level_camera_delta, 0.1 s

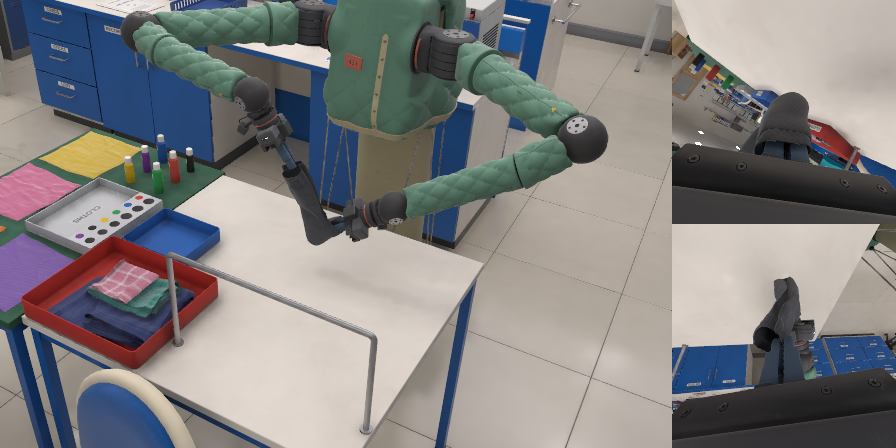R -79 932 1666, 49 87 -10, 21 0 98, 3. L 19 1136 1665, -85 49 19, 0 35 -94, 4. Base. Camera 1242, 2 56 83, 100 -4 0

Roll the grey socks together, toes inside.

R510517498500500500497 L501500499511493497496 B500500500
